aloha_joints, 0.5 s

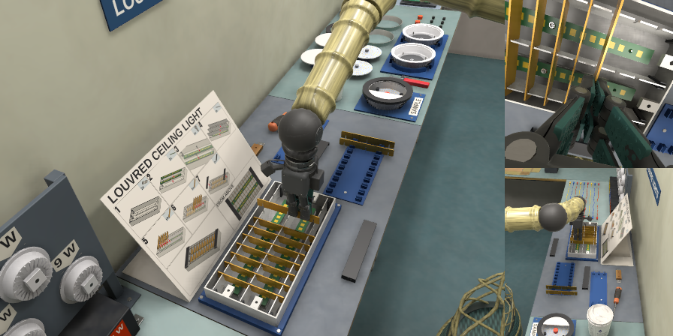R joints 102 17 66 100 99 68 -94, 693 96 85, 0 0 -100, -12 -99 0, 1. Torso joints 606. Camera 515 742 812, 31 -69 -66, -94 -34 -8
[1.783, 0.291, 1.161, 1.737, 1.722, 1.194, -1.643, 0.01, 0.606]

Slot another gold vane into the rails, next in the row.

[1.783, 0.296, 1.159, 1.741, 1.721, 1.194, -1.644, 0.00, 0.606]
